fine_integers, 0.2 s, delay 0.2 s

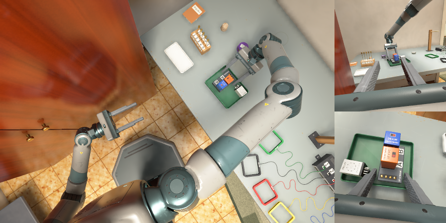R 345 -699 22, -12 52 -84, 97 23 0, 77. L 368 -197 183, -1 -100 -1, -100 1 6, 60. Camera 242 -289 1091, 8 -3 -100, -44 -90 -1
34517,-69945,2174,-16547,-20829,-4829,7659,36771,-19740,18328,12365,-11789,11531,6013

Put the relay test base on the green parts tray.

34602,-70137,3766,-16547,-20823,-4834,7659,36749,-19746,18332,12364,-11789,11531,6013
